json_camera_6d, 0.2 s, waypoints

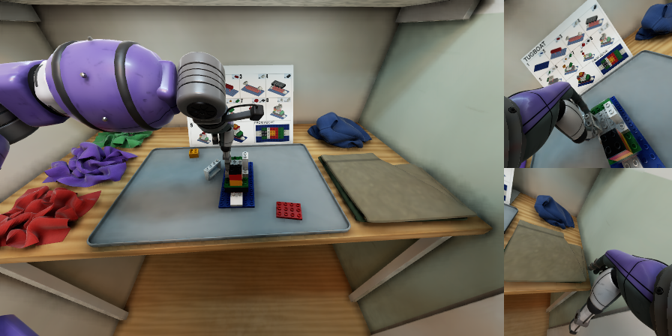R 451 55 253, 0 77 64, 48 -56 68, 96, tips 15 -12 123, 21 106 124, 4 106 125, -13 107 122. L -66 -36 451, -2 76 65, 6 65 -75, 14, tips 16 -27 124, 16 -68 125, 7 -45 63, -10 -43 56. Base. Head 21 39. Camera 369, 0 -77 -63
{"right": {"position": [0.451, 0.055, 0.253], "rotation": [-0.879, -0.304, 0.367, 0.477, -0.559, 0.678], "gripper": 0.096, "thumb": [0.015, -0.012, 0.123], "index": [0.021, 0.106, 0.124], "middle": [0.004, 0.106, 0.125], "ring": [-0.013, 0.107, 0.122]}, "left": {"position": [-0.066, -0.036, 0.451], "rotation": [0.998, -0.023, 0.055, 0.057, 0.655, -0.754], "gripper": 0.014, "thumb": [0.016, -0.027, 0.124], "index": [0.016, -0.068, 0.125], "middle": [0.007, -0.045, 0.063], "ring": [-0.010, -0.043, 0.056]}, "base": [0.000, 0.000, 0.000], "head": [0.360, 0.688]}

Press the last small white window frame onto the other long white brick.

{"right": {"position": [0.451, 0.055, 0.253], "rotation": [-0.879, -0.304, 0.367, 0.477, -0.559, 0.678], "gripper": 0.096, "thumb": [0.015, -0.012, 0.123], "index": [0.021, 0.106, 0.124], "middle": [0.004, 0.106, 0.125], "ring": [-0.013, 0.107, 0.122]}, "left": {"position": [-0.066, -0.032, 0.453], "rotation": [0.998, -0.023, 0.055, 0.057, 0.653, -0.755], "gripper": 0.000, "thumb": [0.018, -0.051, 0.116], "index": [0.019, -0.044, 0.117], "middle": [0.007, -0.045, 0.063], "ring": [-0.010, -0.043, 0.056]}, "base": [0.000, 0.000, 0.000], "head": [0.360, 0.688]}
